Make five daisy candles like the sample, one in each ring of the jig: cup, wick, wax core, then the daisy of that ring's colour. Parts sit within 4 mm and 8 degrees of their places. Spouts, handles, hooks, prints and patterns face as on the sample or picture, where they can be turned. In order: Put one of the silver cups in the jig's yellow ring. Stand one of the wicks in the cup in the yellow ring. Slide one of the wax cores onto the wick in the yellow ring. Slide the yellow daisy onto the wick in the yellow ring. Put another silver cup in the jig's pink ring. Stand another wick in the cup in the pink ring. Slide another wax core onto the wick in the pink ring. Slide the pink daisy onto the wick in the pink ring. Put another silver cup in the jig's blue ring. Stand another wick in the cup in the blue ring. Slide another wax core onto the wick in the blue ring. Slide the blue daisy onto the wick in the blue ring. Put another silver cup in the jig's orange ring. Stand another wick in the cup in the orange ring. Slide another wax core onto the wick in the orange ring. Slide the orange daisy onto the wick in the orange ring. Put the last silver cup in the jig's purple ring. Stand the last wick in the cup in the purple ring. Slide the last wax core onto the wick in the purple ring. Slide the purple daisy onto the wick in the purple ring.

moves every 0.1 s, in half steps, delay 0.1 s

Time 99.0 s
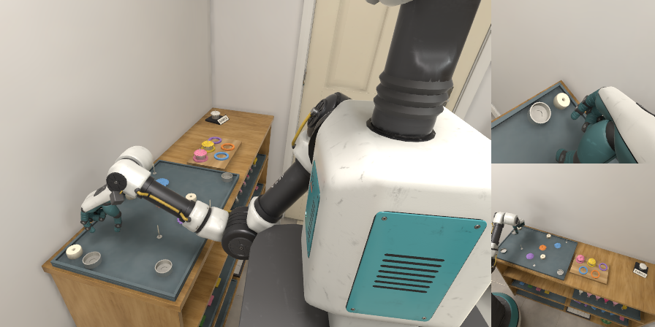C532 R411641386499600500401498489031t515515625i515579626m506543574r490540566l478539560e505623369

R479498453
R491498478
hold
hold
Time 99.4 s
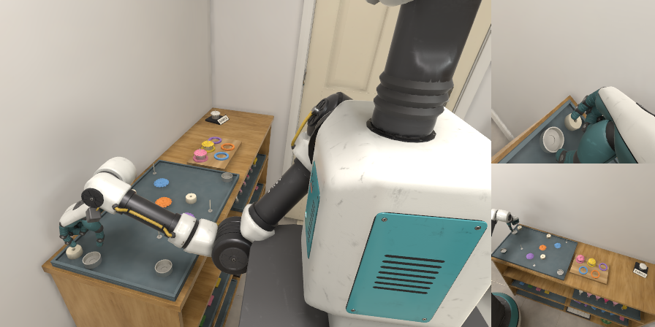C532 R406642375498600500401498490031t515515625i515579626m506543574r490540566l478539560e502620359

hold
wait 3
R503498499
hold
hold
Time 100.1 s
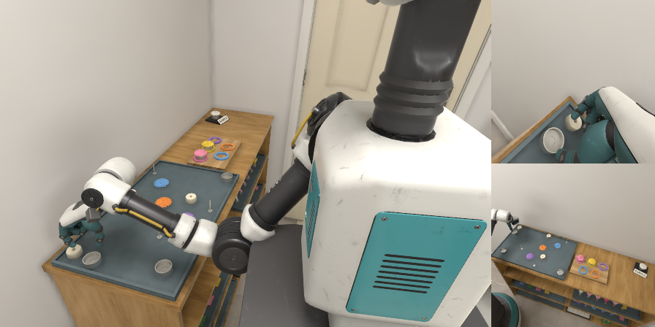C532 R406642376498600500401498490031t515515625i515579626m506543574r490540566l478539560e502620359

R501496498
hold
R501500498
R501520498
R501544498
R503556499
